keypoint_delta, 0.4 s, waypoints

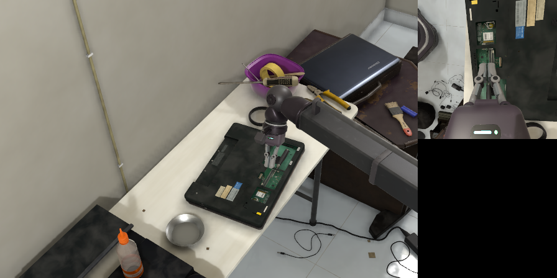R 87 1207 1082, -16 88 -44, -88 7 46, 1. Camera 1292, -5 71 70, 100 7 0

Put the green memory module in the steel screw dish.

R406496402420495538429480531
